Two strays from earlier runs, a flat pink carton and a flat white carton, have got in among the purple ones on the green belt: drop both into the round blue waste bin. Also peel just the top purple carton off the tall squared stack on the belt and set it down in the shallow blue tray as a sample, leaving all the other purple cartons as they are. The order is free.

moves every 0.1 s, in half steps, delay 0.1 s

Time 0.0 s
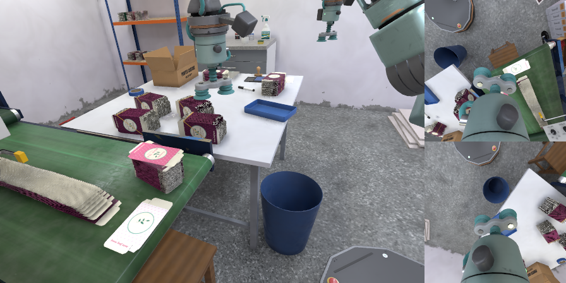C531 R601538478500600500407500464040e670468455 L501538362500600500407500464040e558461403

hold
R500504500 L500504500
R500512500e500514500 L500512500e500514500
R500526500e500528498 L500526500e502528500
R500538500e500538498 L500538500e502538499
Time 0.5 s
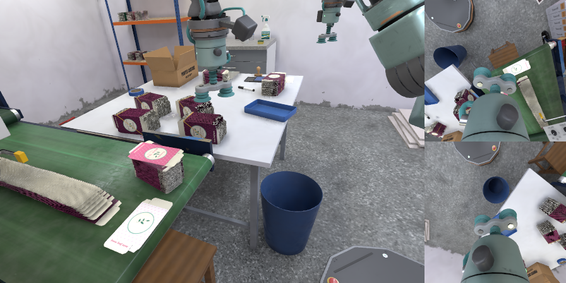C531 R601541478500600500407500464040e670471455 L501541362500600500407500464040e558464403

R500548500e501544502 L500548500e498544501
R500554500e501546506 L502554500e495548503
R500548500e501544504 L502548500e497546503
R502542500e501542502 L500540500e500542500
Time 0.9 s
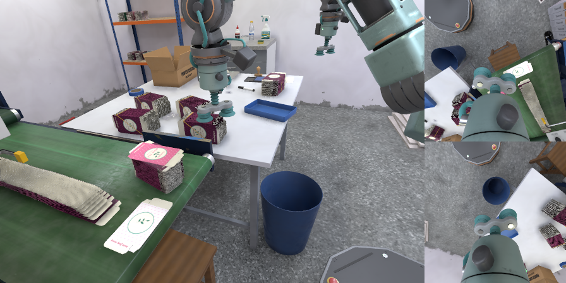C531 R601551478500600500407500464040e670478456 L501551362501600500407500464040e557471403

R502540500e500542500 L500538500e500540498
R502540499e500542500 L500540498e500542500
R500540500e500542500 L500542500e500542500
R500542500e500542500 L500542500e500542500
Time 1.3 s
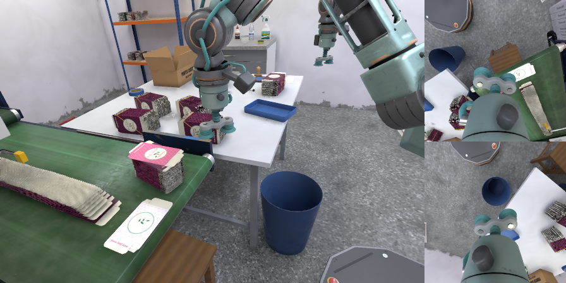C531 R601560478500600500407500464040e670488456 L501560362500600500407500464040e557480403

R500540500e500540498 L500540500e502540500
R500540500e500540498 L502540500e502540500
R500540500e500540500 L502538500e502540500
R500540500e500540500 L500538500e500540500
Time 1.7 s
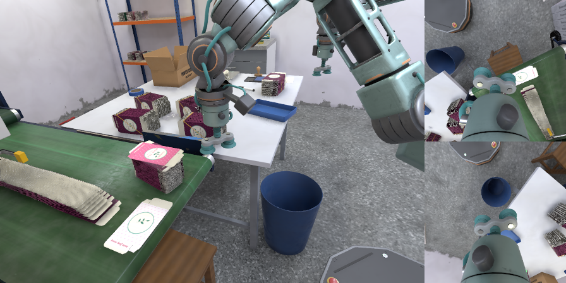C531 R601569478500600500407500464040e670496456 L501569362500600500407500464040e557489403

R500540500e500540500 L500540500e500540500
R500534500e501538496 L500534500e502538499
R502522500e501532494 L500522500e507532496
R502508500
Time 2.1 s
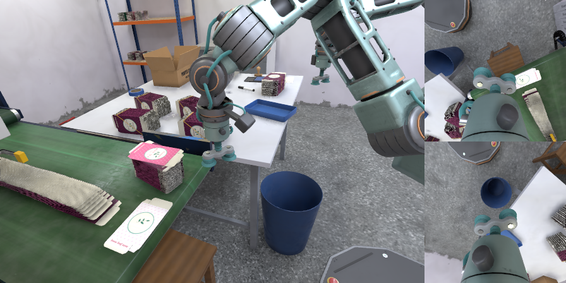C531 R601577478500600500407500464040e670507455 L501577363500600500407500464040e558499403

hold
R500500498
hold
hold
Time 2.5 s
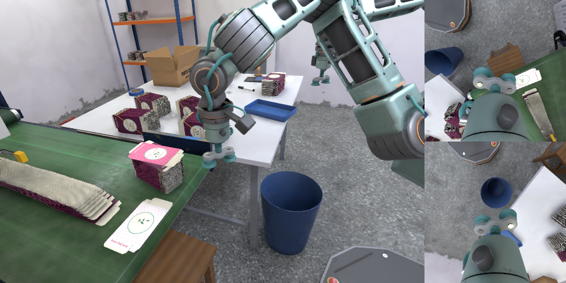C531 R601577478500600500407500464040e670507455 L501576362500600500407500464040e558500403

R518502502 L487512501500498500500
R538500503 L470522503500496500500
R565500505 L449536507500494500500
R585500508 L430550508500492500500
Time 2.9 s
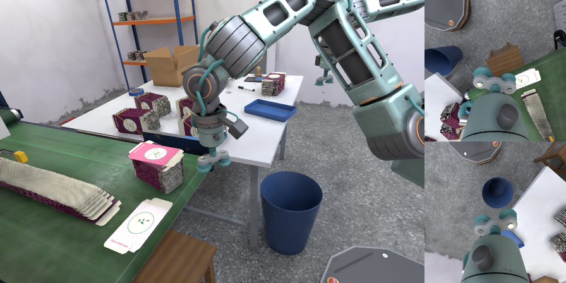C531 R608577479500600500407500464040e678504459 L495581363501600499408500462040e553502401

R599500509 L420558510500490502500
R607500509 L413562510501490502500
R609500509 L411562510501490502500
R609500507 L411562510501488502500
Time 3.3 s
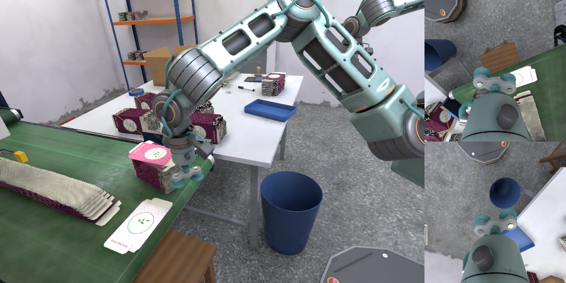C531 R630577480499600500407499464040e700500464 L477594365501600500411501455040e539510394

R603500508 L411562510500488502500
R595500508e586500508 L411562512500490502500
R572500507 L411564512501490502500
R549500503 L411564510501490502500
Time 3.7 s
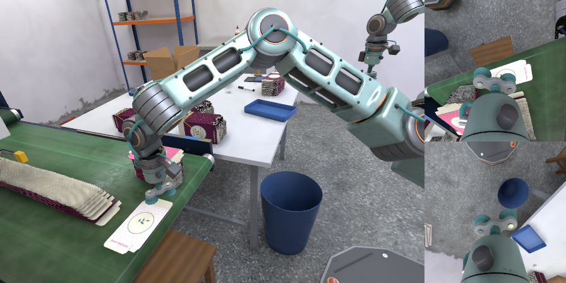C531 R650577482499600500407499464040e718500466 L458607368501600500414501448040e525523384

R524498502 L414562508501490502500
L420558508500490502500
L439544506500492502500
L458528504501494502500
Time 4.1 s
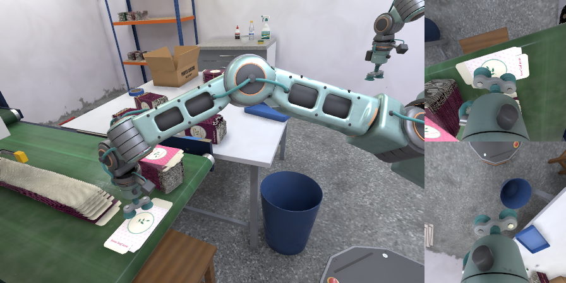C531 R653577482500600500407500464040e721500465 L442619370501600499418501442040e515541373

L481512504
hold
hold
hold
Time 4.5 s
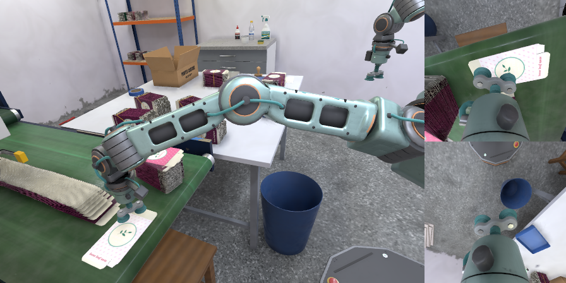C531 R653577482500600500407500464040e721500465 L439621370500600500419500441040e514544371

L486510489500500502500
L473522477
L459536464500500502500
L450544457499500504500
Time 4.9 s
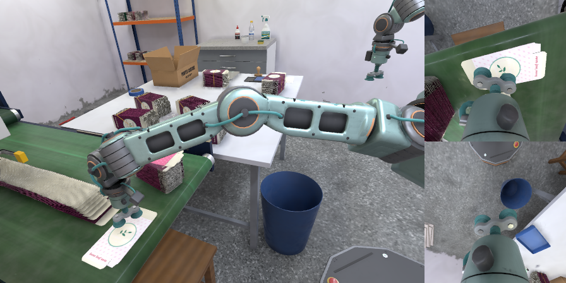C531 R653577482500600500407500464040e721500465 L434625366499600500419499442040e512554366

L461546464
L478544478
L492534492501500502500
L497524497
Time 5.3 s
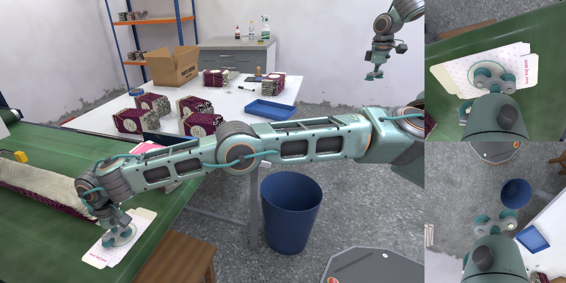C531 R653577482500600500407500464040e721500465 L429634361498600500419498441040e510568361

L500514500
L500506500
hold
hold
L500500500500500500460
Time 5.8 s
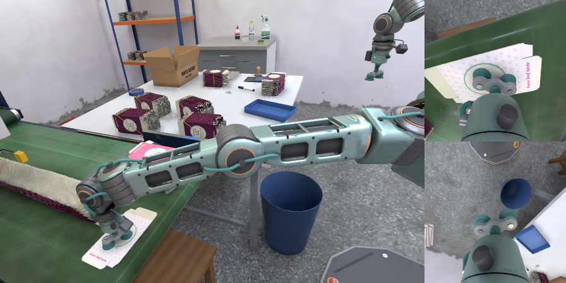C531 R653577482500600500407500464040e721500465 L429636361497600500419498441040e510569361

hold
hold
L500502500
hold
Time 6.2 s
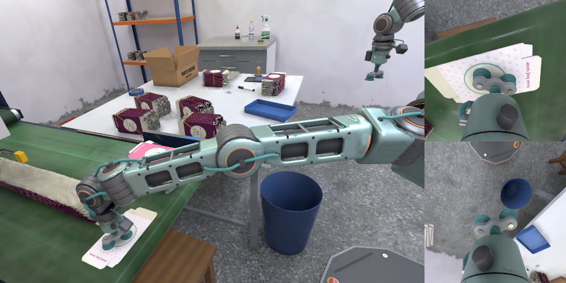C531 R653577482500600500407500464040e721500465 L429636361497600500419498441000e510569361

hold
hold
L500500500
L500496500
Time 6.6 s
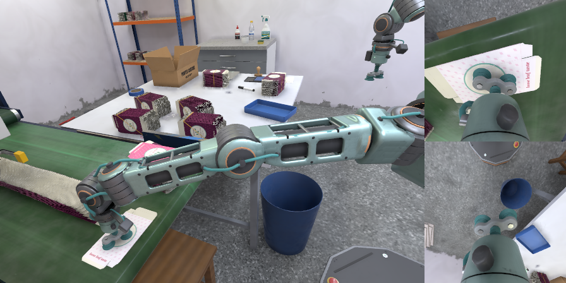C531 R653577482500600500407500464040e721500465 L429636361497600500419498441000e510569361

L502484500
L505470503
L512456511
L519446517
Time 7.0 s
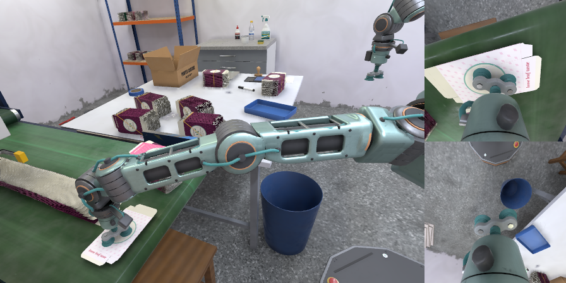C531 R653577482500600500407500464040e721500465 L430630362497600500419498441000e511563361

L521450517
L516464512
L509482506
hold
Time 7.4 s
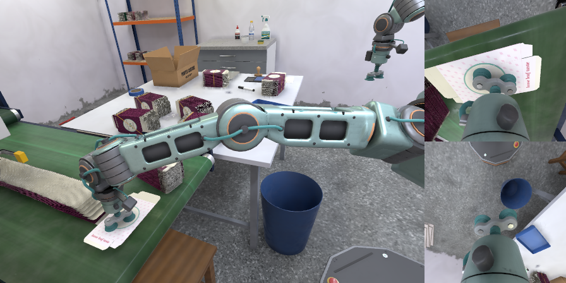C531 R653577482500600500407500464040e721500465 L433622364497600500419498441000e512555364

L500500500
hold
L502498499
L512492493
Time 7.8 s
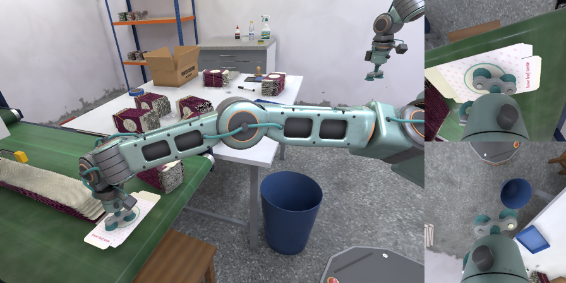C531 R653577482500600500407500464040e721500465 L433622364498600500419498441000e512553364

L526482486500502502500
L551470477
L573462470501500502500
L591464470501500502500
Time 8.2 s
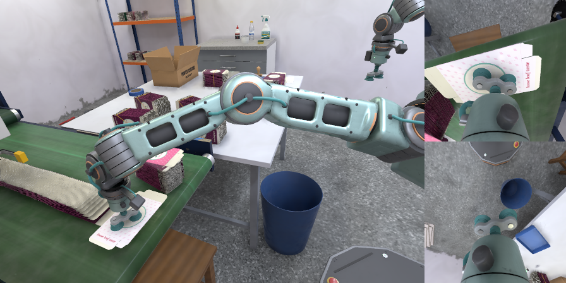C531 R653577482500600500407500464040e721500465 L441618360496600500419497442000e514543368

L600474476501500502500
L606492488501500502500
L607512500
L604530514500502502500
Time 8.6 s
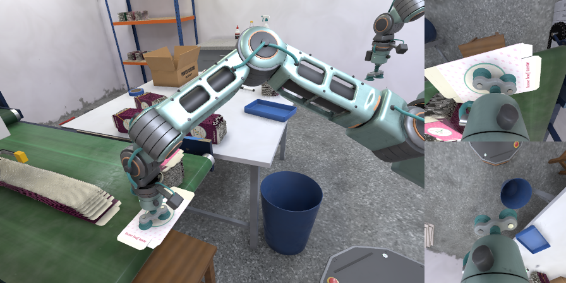C531 R653577482500600500407500464040e721500465 L462613356492600502419495441000e523527384

L597544525501502502500
L591554532501502502500e521512569
L586560535501502502500
L583562538
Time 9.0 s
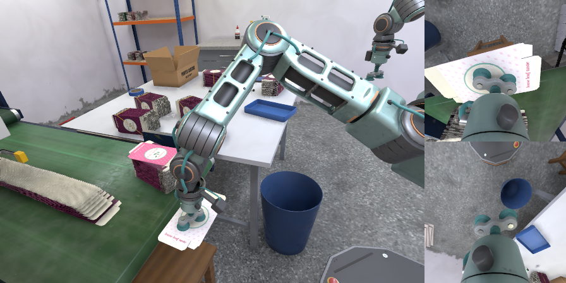C531 R653577482500600500407500464040e721500465 L485624362489599503419493442000e530527403

L582562544501502502500
L580560545
L578560545501500502500
L577562547503500503500
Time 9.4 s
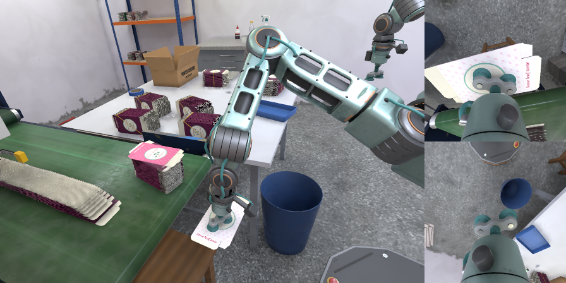C531 R653577482500600500407500464040e721500465 L500636370487599504418492443000e533530411

L576562551503500503500e514538546
L574562552501502504500
L572560554501502504500
L571562556503500503500
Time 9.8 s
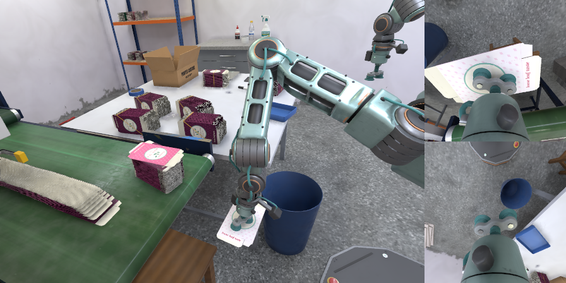C531 R653577482500600500407500464040e721500465 L516649381484599505418490444000e537538422

L571562556503500503500
L571560558
L568558561501502504500e568566576
L567558563501500504500e588568580
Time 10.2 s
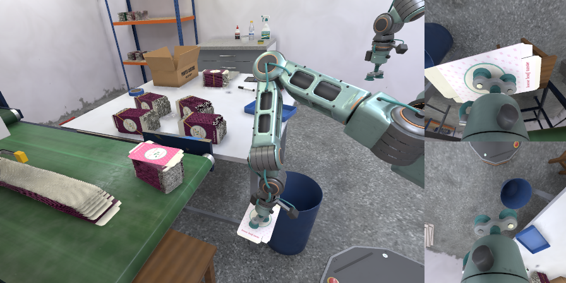C531 R653577482500600500407500464040e721500465 L533664394481598507418488444000e548553438

L569556566501500504500e607564577
L568552569503500503500e623558570
L567550571503502503500e632548558
L567548573501502504500e616518538
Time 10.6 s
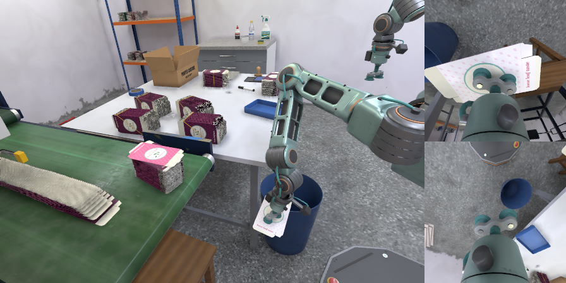C531 R653577482500600500407500464040e721500466 L548676409479597509418487444000e574565452

L565544575501500504500e584500520
L561538580501500504500e561484512
L559536582501500504500e535484506
L560534586503500505500e516490502
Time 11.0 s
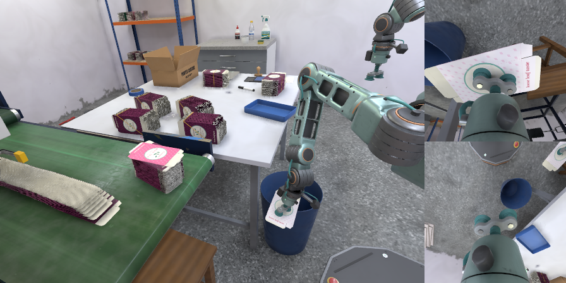C531 R653577482500600500407500464040e721500465 L561685425476597510418485445000e588563455

L557532588503500505500e504494501
L555526591503500505500e492502498
L552524592e480510497
L548524593501502504500e480518497
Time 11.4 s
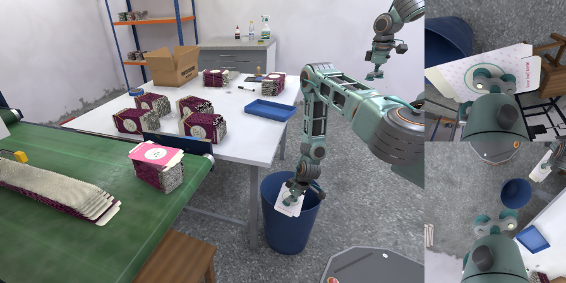C531 R653577482500600500407500464040e721500465 L572691442474596511418484444000e588563455

Re500498502 L543522594501502504500e498524501
L543522596503500505500e503532503
R500500500 L540520600503500505500e509534504
Re502504499 L536524599503502505500e510546502
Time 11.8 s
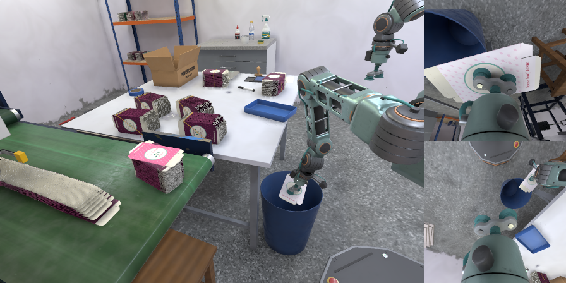C531 R653577482500600500407500464040e721499466 L583696465470595512419482445000e586570455

L531524602e516550502
L527522603503502503500e518554500
L525520603503502505500e533560500
L522518600
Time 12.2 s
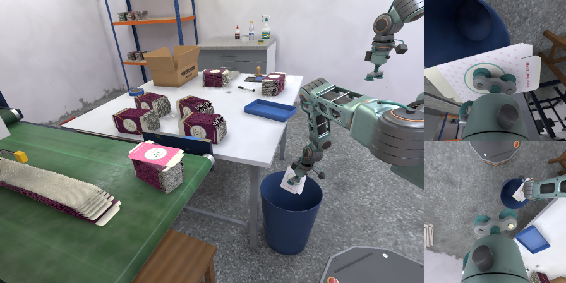C531 R653577482500600500407500464040e721500465 L589701485468594513419480445000e589578456

L520518591503502503500
L512514571503502503500
L507510549
L502504525
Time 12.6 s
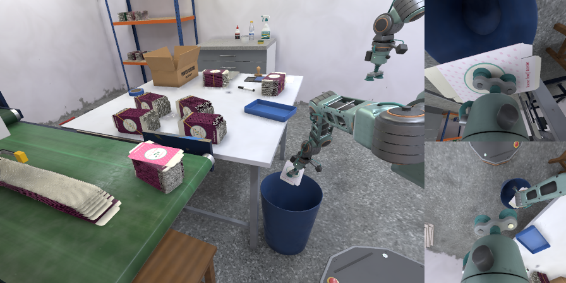C531 R653577482500600500407500464040e721500465 L593704503466593514419479445000e600592454

hold
L500500500502500500500
hold
hold
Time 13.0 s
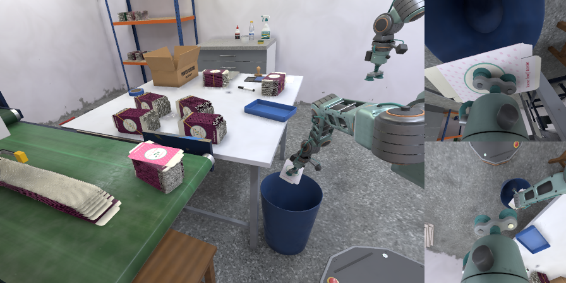C531 R653577482500600500407500464040e721500465 L593704504466593515419479445000e600593454

L500500500500500500530
hold
hold
hold
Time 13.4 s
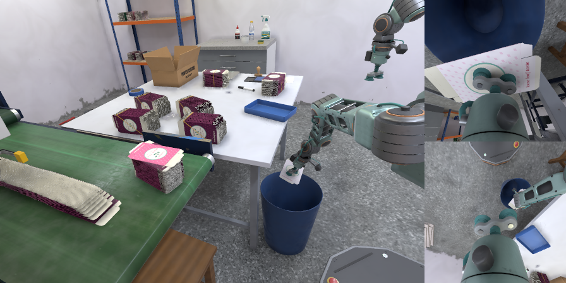C531 R653577482500600500407500464040e721500465 L593704504466593515419479445040e600593454

hold
hold
hold
hold
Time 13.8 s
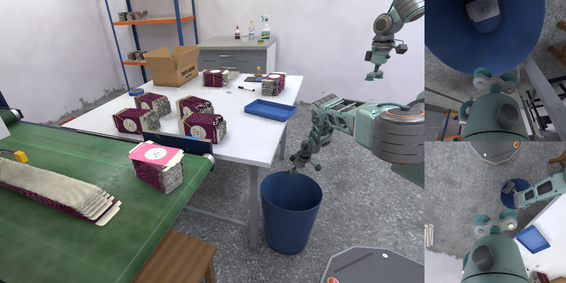C531 R653577482500600500407500464040e721500465 L593704504466593515419479445040e600593454

L498486489
L497470477498500500500
L495446462499500498500
L493428449499498496500
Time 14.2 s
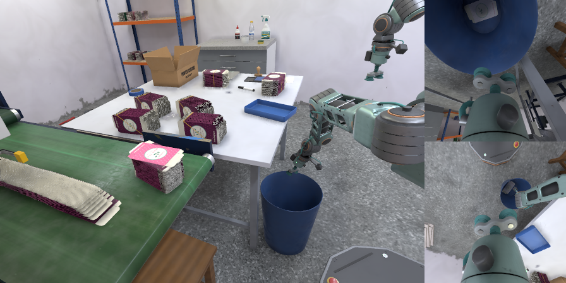C531 R653577482500600500407500464040e721500465 L592698499467593515419480446040e596583455

L491416442497498495500
L490412438497498495500
L488410436497498493500
L487410435496498493500
